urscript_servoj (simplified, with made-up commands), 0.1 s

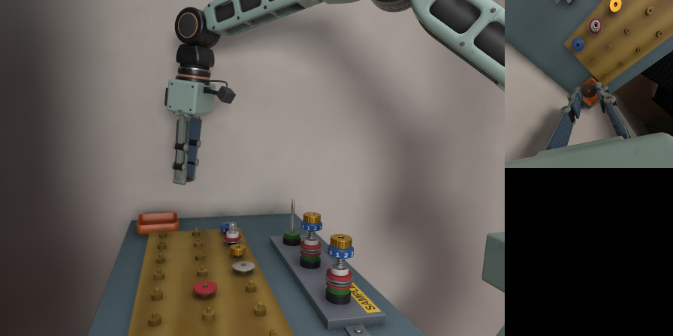R joints 36 44 -2 60 2 69 -11, 552 -400 986, 10 -7 -99, 46 89 -2, 31. Torso joints 304. Base. Camera 568 377 1125, -19 -97 -17, -98 20 1
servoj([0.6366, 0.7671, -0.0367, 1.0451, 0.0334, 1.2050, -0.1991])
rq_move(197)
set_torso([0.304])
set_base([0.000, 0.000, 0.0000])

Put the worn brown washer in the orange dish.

servoj([0.6139, 0.9044, -0.0736, 0.8486, 0.0529, 1.2311, -0.0382])
rq_move(205)
